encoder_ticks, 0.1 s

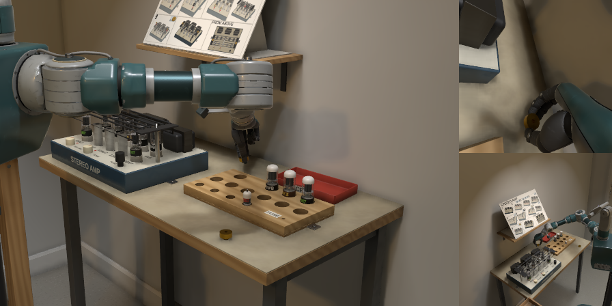R joints 90 62 -106 91 73 -38 10, 621 -300 848, 8 -16 -98, 90 43 0, 19, tips 15 30 124, 24 65 125, 6 63 125, -9 40 59, -20 38 54. Torso joints 638. Base. Camera -825 -877 1361, 87 38 -31, 40 -92 1
3073,2751,841,3081,2875,1613,2164,19,15,30,124,24,65,125,6,63,125,-9,40,59,-20,38,54,638,0,0,2048

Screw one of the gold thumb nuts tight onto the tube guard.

3089,2756,835,3224,2640,1510,2371,5,17,43,121,22,57,123,6,57,123,-9,40,59,-20,38,54,638,0,0,2048
